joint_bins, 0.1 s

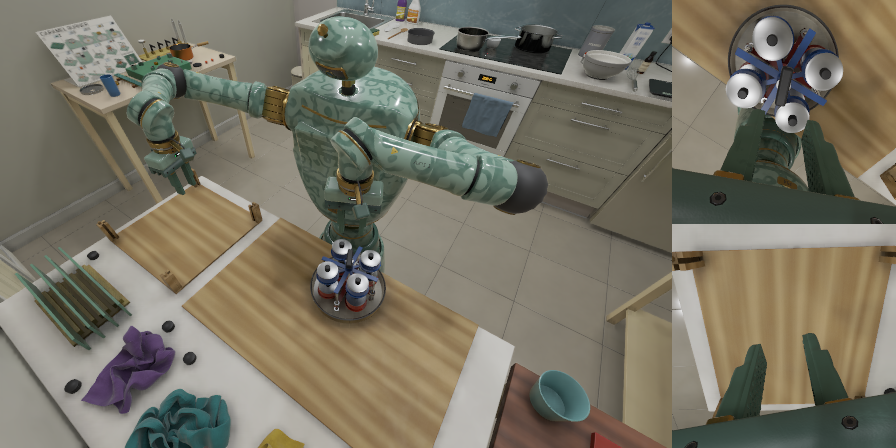R joints 130 64 -106 112 -113 120 -88, 433 -317 239, 0 0 -100, 100 8 0, 32. L joints 123 43 -87 117 157 -122 -42, 396 164 277, 1 0 -100, 33 -95 0, 33. Torso joints 297. Base. Camera 808 335 773, -60 -31 -74, -46 89 0

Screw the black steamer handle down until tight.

done
